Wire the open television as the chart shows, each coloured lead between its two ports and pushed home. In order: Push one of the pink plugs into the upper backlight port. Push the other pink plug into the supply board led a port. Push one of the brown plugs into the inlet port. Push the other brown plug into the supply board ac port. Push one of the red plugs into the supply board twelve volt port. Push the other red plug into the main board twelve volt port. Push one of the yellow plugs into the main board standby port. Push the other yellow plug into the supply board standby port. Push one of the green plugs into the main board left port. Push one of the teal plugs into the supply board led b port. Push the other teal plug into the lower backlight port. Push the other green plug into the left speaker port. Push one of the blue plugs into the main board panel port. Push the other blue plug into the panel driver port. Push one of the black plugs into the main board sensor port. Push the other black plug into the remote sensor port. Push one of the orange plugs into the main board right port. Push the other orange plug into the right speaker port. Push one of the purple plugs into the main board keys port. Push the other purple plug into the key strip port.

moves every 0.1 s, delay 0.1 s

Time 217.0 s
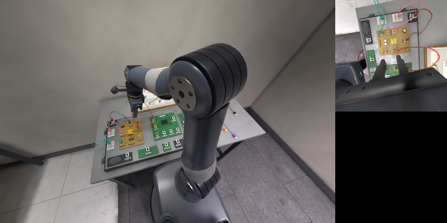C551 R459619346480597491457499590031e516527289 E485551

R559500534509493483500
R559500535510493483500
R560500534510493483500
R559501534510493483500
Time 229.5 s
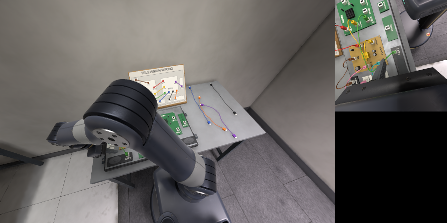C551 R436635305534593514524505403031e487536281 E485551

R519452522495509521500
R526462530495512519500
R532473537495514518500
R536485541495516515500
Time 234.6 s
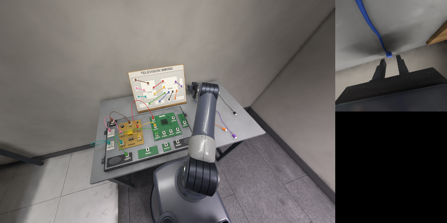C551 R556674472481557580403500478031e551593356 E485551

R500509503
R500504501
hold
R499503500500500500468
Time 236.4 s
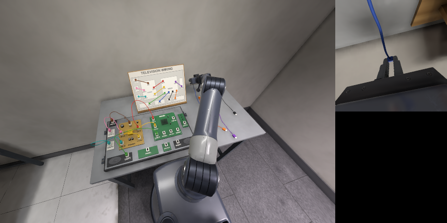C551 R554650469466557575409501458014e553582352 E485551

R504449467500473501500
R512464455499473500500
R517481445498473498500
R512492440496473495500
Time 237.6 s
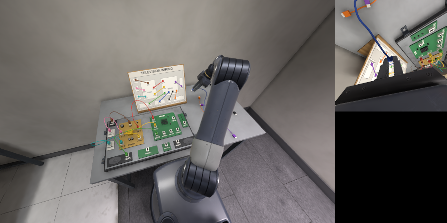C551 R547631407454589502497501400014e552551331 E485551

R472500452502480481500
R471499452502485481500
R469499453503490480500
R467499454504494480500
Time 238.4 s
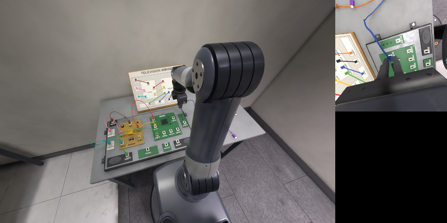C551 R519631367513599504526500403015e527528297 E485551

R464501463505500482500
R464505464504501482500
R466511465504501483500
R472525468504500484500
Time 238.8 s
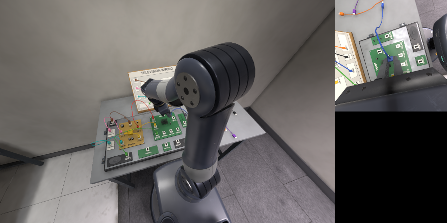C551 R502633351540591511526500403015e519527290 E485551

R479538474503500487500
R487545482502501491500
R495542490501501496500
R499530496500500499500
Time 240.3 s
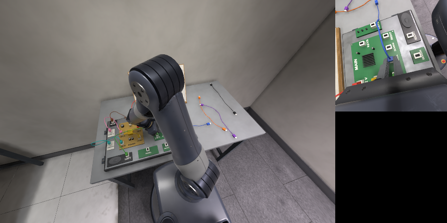C551 R494656340555582515526500403015e496537302 E485551

R501502502
R502504503
R502505503
R501505501
R501506500
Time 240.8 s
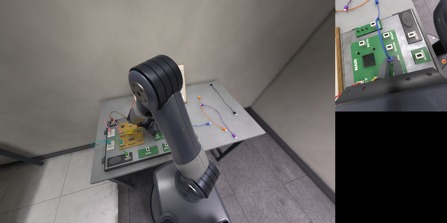C551 R495658341555582515526500403014e495538303 E485551

R501507499
R501508499
R501509500
hold
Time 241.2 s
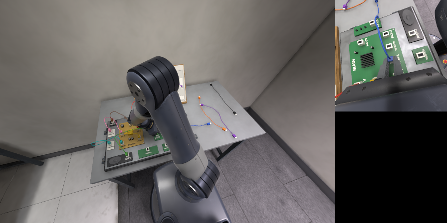C551 R495660341556581515526500403015e493539304 E485551

hold
R501503500
R500497500
R499496499
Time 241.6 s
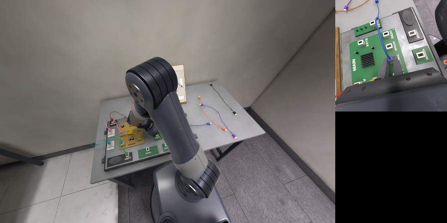C551 R494660341557581515526500403014e493540305 E485551

hold
R500501499
R500504499
R500506500
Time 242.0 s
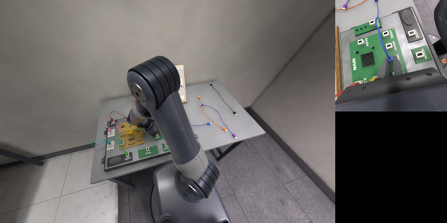C551 R494659341555582515526500403014e494539304 E485551

R501508500
R501509500
hold
hold
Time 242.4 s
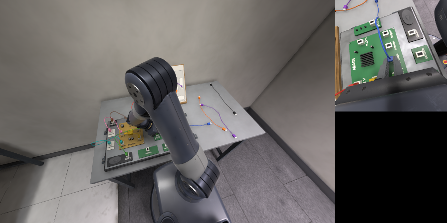C551 R494660341557581515526500403014e492540305 E485551

R501502500
R501495500
R501491500
R501489499
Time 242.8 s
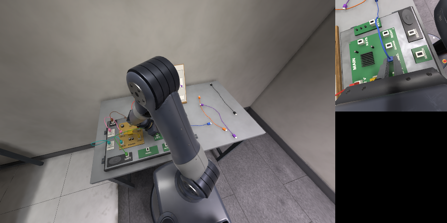C551 R494659341555582515526500403014e494539304 E485551

R501491499
R501494500
R501497500
R501499500
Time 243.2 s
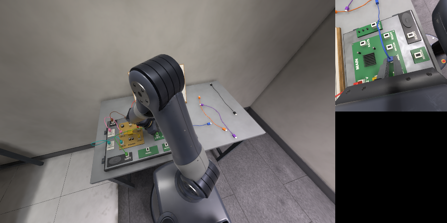C551 R494656341555582515526500403014e496537302 E485551

hold
hold
R502503500
R502507499
R502507499
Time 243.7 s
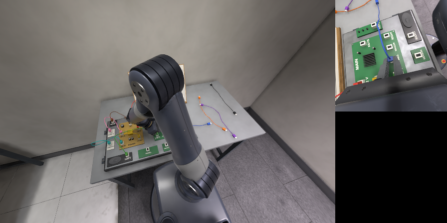C551 R494657341555582515526500403014e496537302 E485551

R501506500
R501506500
R501506500
R501508500
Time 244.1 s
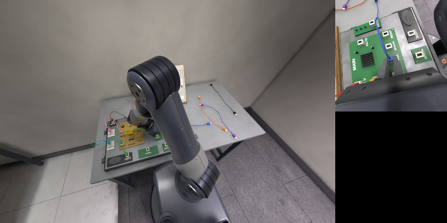C551 R494660341556582515526500403014e494539304 E485551

R501509500
hold
R500504500
hold
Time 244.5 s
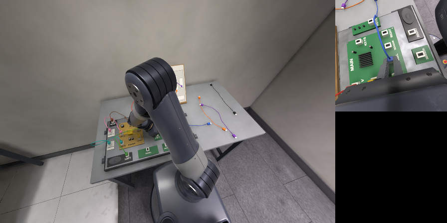C551 R494662341556581515526499403014e492540305 E485551

hold
R501506500
R502509501
R503510501
R504513501
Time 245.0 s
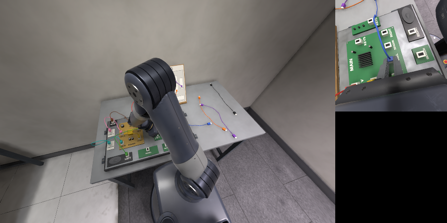C551 R494662341556581515526500403014e492541306 E485551

hold
R503512501
R502506501
R500501500
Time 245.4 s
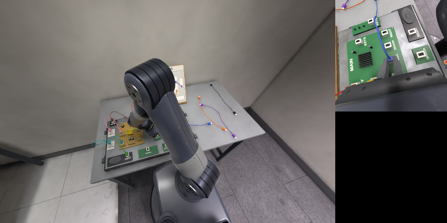C551 R494663341557581515526500403014e491541306 E485551

R500499500
hold
hold
R500499500500500501510
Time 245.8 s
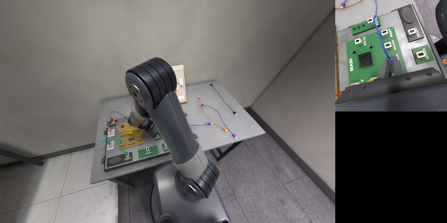C551 R495662341556582515526500403014e492540305 E485551

R500500500500500500509
hold
R501500500
R501499500
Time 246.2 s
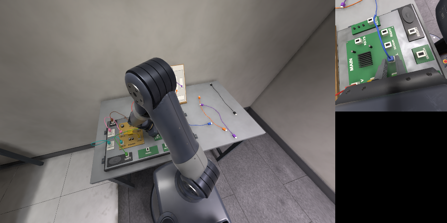C551 R494662341556582515526500403023e492540305 E485551

R501498500
R501498500501500501476
hold
R501500500500500500500
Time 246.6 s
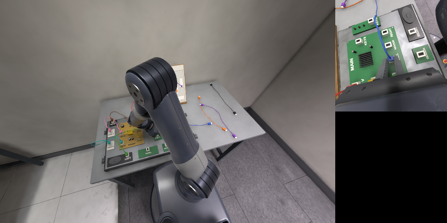C551 R494662341555582515526500403016e493540305 E485551

hold
hold
hold
R502505500
R503510501
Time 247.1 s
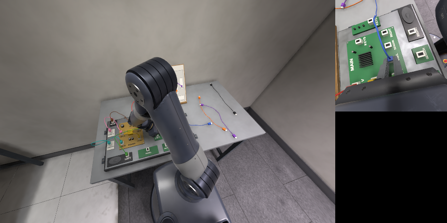C551 R494662341555582515526500403014e493540305 E485551

R504513501
R504516501
hold
R504514501
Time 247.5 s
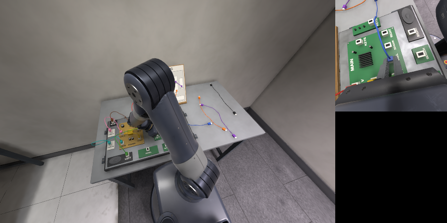C551 R494662341557580516526501403015e491541306 E485551

R503508501
R501502500
R501500500
hold
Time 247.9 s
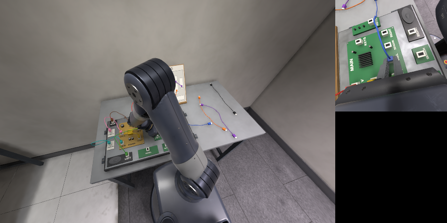C551 R494662341557581515526500403014e492541305 E485551

hold
R501500500500500500512
hold
hold
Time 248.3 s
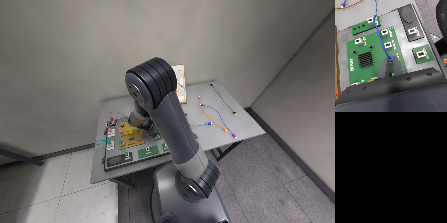C551 R494662341556582515526500403017e492540305 E485551

hold
R497494499500500501500
R491483498501499502500
R488468497503494504505
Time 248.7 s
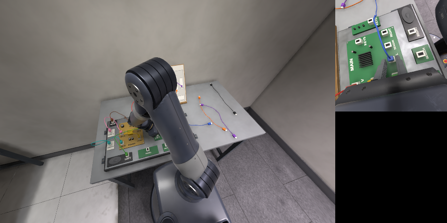C551 R494661341555582515526500403026e493540304 E485551

R488454496505485506500
R493450497505478505500
R500455500503474502500
R506461503502472498500
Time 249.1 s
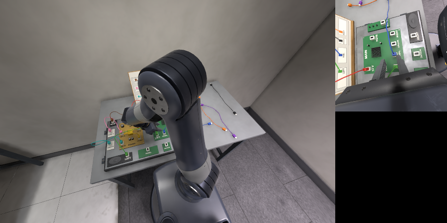C551 R489643340545584531545508411031e506529289 E485551

R511465504502472494500
R518468505501473491500
R526471507501474487500
R533477510500476484500
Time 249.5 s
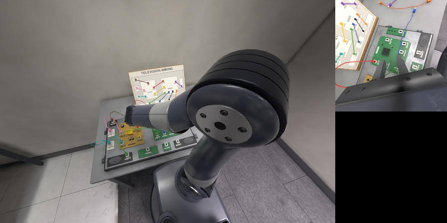C551 R493627341534580549578505438031e525524275 E485551

R537484511498479481500
R539491512497481478500
R539495512495483477500
R539498511492485476500
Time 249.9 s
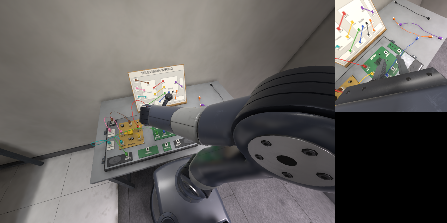C551 R509620346536572560592480468031e535524266 E485551

R539499511491487475500
R537500511490488476500
R537501510488489476500
R538501510486489476500
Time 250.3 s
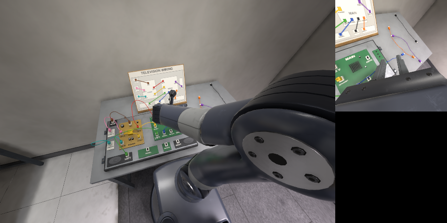C551 R525619350548564560583445492031e534524266 E485551

R538501511485490477500
R536502511484491478500
R534505510482491478500
R531509509481491480500
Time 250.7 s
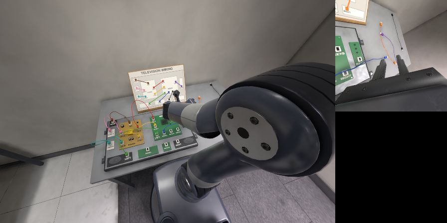C551 R542619355561558555558421519031e531524271 E485551

R529512509480491481500
R527515508479491482500
R523519506478490484500
R519521505478490485500
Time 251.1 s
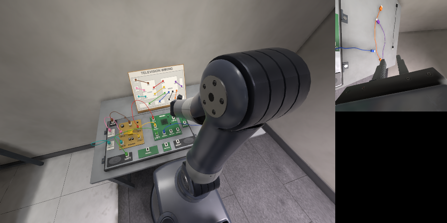C551 R555625359570554547529419551031e527525283 E485551

R515522505478489486500
R512523504478488487500
R510524502477487488500
R509525501477487489500
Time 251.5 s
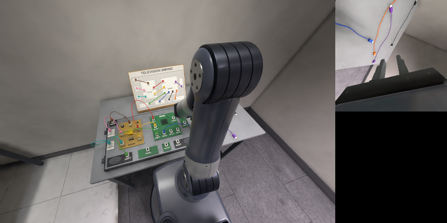C551 R562634361574553541501438578031e525529298 E485551

R508525501478487490500
R507529502477487490500
R508534502476487490500
R510539503478490493500
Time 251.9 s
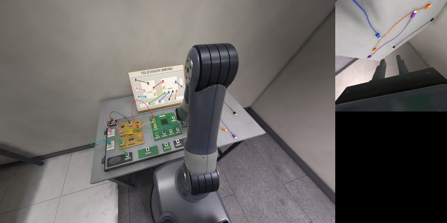C551 R565646362575554537476471593031e525535313 E485551

R512542503482494496500
R511535503489498497500
R508522502495500499500
R504511500
